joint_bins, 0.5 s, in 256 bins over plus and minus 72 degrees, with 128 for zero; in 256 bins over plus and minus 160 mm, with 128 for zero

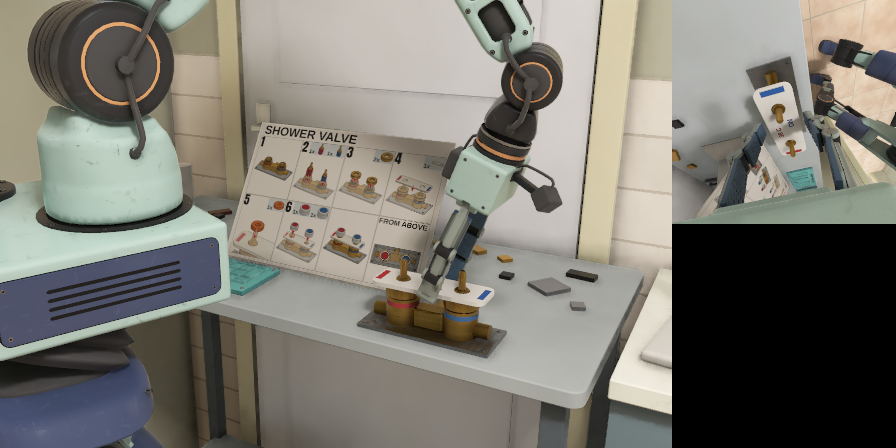R joints -2 43 -24 110 41 52 16, 430 -50 82, -14 32 -94, -91 -41 0, 68. Torso joints 364. Base. Camera -193 -702 450, 54 78 -31, 82 -57 -1

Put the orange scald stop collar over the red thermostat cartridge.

114 112 127 140 123 125 128 84 127 128 128 128
